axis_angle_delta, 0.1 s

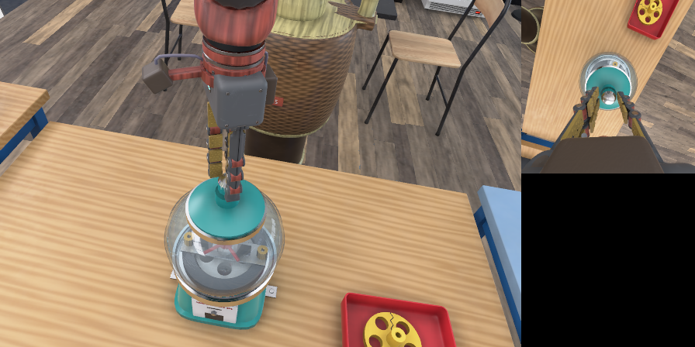R 716 35 1040, 1 0 -100, 85 53 1, 38. Base. Camera 1051 134 1422, -68 -11 -73, -26 96 9

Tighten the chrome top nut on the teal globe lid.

position: -0.1 0.1 0.0; rotation: -0.02 0.00 1.00 29.0; gripper: 2.0
base: 0.0 0.0 0.0
